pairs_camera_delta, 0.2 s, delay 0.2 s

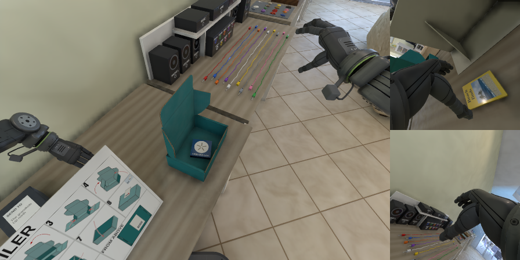R 262 -195 448, -25 -21 95, -17 -95 -25, 77, tips 13 -6 105, 18 84 105, 4 84 105, -10 84 102, -23 83 88. L -399 122 644, 6 51 86, -93 -29 24, 81, tips 13 17 100, 18 -96 100, 3 -96 102, -11 -97 99, -23 -90 84. Base. Head 0 52. Camera 1486, 0 -61 -79

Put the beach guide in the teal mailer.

R: position x=+0 y=+0 z=+0 grip=-1 thumb thumb_x=+1 thumb_y=+0 thumb_z=+0 index index_x=+0 index_y=+0 index_z=+0 middle middle_x=+0 middle_y=+0 middle_z=+0 ring ring_x=+0 ring_y=+0 ring_z=+0 little little_x=+0 little_y=+0 little_z=+0 | L: position x=-4 y=+40 z=+37 rotation rx=-0.2 ry=+2.3 rz=+2.7 thumb thumb_x=+0 thumb_y=+0 thumb_z=+0 middle middle_x=+0 middle_y=+0 middle_z=+0 ring ring_x=+0 ring_y=+0 ring_z=+0 little little_x=-1 little_y=-2 little_z=-2 | base forward=+0 left=+0 turn_left=+0.0
